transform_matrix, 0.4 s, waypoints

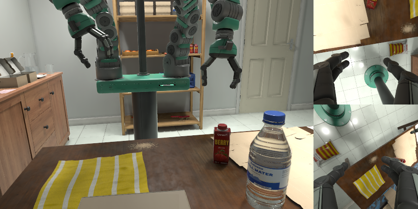R 675 -150 276, 0 41 -91, 34 86 39, 78, tips 0 -51 146, 12 44 147, -12 44 147. L 707 268 178, 18 -12 -98, -14 -99 10, 81, tips 0 51 146, 12 -47 147, -12 -47 147. Camera 1454 5 316, -96 5 -27, 6 100 -3
right matrix: -0.939 0.344 -0.004 0.675 0.312 0.856 0.412 -0.150 0.145 0.385 -0.911 0.276; gripper: 0.078; thumb: 0.000 -0.051 0.146; index: 0.012 0.044 0.147; middle: -0.012 0.044 0.147
left matrix: 0.973 -0.143 0.179 0.707 -0.123 -0.985 -0.121 0.268 0.194 0.096 -0.976 0.178; gripper: 0.081; thumb: 0.000 0.051 0.146; index: 0.012 -0.047 0.147; middle: -0.012 -0.047 0.147

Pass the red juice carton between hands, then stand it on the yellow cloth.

right matrix: -0.850 0.525 0.046 0.715 0.440 0.658 0.611 -0.135 0.291 0.539 -0.790 0.268; gripper: 0.072; thumb: 0.000 -0.048 0.146; index: 0.012 0.042 0.147; middle: -0.012 0.042 0.147
left matrix: 0.865 -0.300 0.401 0.764 -0.203 -0.942 -0.266 0.254 0.458 0.149 -0.877 0.159; gripper: 0.077; thumb: 0.000 0.048 0.146; index: 0.012 -0.045 0.147; middle: -0.012 -0.045 0.147
